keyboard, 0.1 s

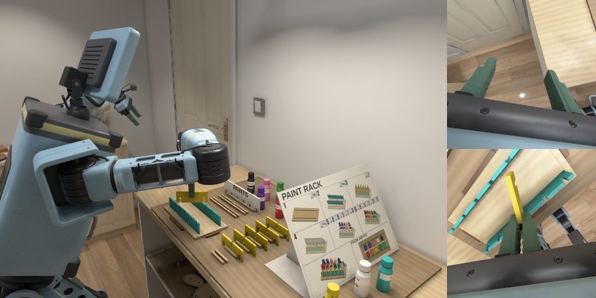R -127 515 1060, 0 100 -1, 2 -1 -100, 5. L -422 312 1470, 48 82 32, 13 29 -95, 70. Base. Camera 651, 0 30 95, 100 1 0

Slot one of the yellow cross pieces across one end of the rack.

R> a7 r1 w13 q4 x5
